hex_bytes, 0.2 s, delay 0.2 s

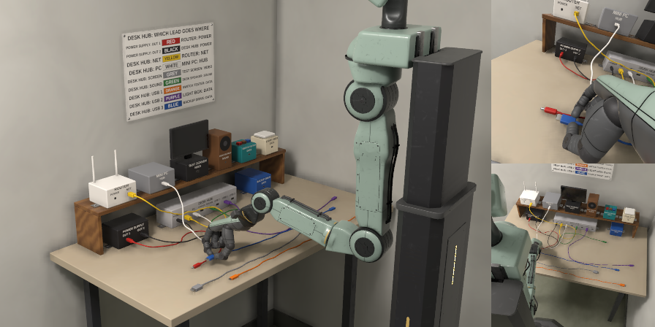R -103 961 1938, -29 93 -24, -66 -2 75, 3, tips 22 40 128, 24 70 131, 8 54 76, -13 51 68. Base. Camera 1760, 0 32 95, 100 0 0

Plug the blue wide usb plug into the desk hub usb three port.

7158AC6907887FC921FFF800800800800800800800800800800800800800800800
